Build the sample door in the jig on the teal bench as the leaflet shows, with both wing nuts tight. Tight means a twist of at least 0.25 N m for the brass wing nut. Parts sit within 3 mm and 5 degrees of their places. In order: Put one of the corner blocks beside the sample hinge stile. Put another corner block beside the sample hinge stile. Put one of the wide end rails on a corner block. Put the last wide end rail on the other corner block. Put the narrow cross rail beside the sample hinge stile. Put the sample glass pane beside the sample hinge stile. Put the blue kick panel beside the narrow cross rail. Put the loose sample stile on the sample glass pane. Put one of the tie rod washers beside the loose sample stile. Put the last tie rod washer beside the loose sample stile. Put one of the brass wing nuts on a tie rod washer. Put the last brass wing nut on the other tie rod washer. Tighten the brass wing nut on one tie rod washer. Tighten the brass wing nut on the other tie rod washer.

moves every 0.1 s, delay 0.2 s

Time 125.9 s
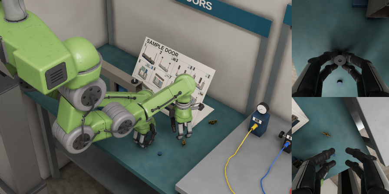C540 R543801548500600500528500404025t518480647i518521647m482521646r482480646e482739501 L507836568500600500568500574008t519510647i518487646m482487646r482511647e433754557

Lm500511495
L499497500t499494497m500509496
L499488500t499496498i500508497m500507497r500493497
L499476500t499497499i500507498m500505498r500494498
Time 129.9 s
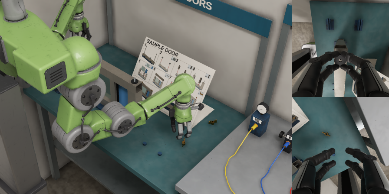C540 R543801548500600500528500404025t518480647i518521647m482521646r482480646e482739501 L431768662500600500568500573002t519508646i518490646m482491645r482507645e404733595

hold
hold
hold
L501498498
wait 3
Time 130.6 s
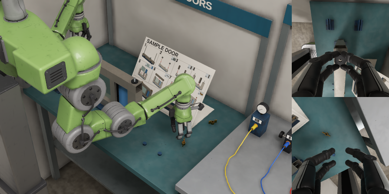C540 R543801548500600500528500404025t518480647i518521647m482521646r482480646e482739501 L431768662500600500568500573002t519508646i518490646m482491645r482507645e404733595

L499500499
L499502499500500501500
L500504499
L500504499
L500504499e500500499
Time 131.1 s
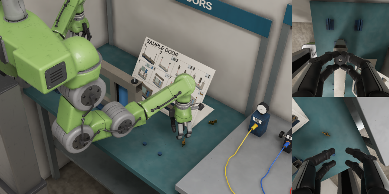C540 R543801548500600500528500404025t518480647i518521647m482521646r482480646e482739501 L431769662500600500568501573002t519508646i518490646m482491645r482507645e404733595

Re501499501 L499504499e499499498
L500504498e500501500
Re501503501 L499505498e500501499
L500504499e500501500
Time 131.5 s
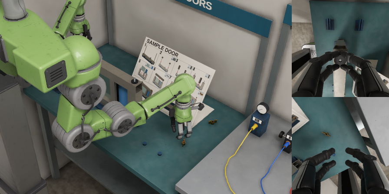C540 R543801548500600500528500404025t518480647i518521647m482521646r482480646e482739501 L432771662500600500568501573002t519508646i518490646m482491645r482507645e404734594

L499504499e500501500
L499503499e500501500
Le500500501
hold
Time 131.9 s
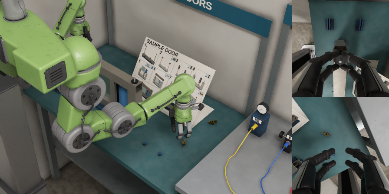C540 R543801548500600500528500404025t518480647i518521647m482521646r482480646e482739501 L431773662499600500568501573002t519508646i518490646m482491645r482507645e404734594

L500499499
hold
Lt500497499i500505498m500505498r500495498
L499498498t500503500i500499500m500498500r500502500
Lt499510501i500492501m500491501r500510501
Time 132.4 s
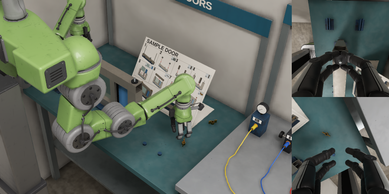C540 R543801548500600500528500404025t518480647i518521647m482521646r482480646e482739501 L432773662499600500568501573002t519508646i518490646m482491645r482507645e404734594

Lt499511501i500490501m500489501r500512501
L500494499t499510500i500490500m500489501r500512501
L500486500t500505500i500494500m500494501r500507501
L500478499t500501500i500498500m500498500r500502500
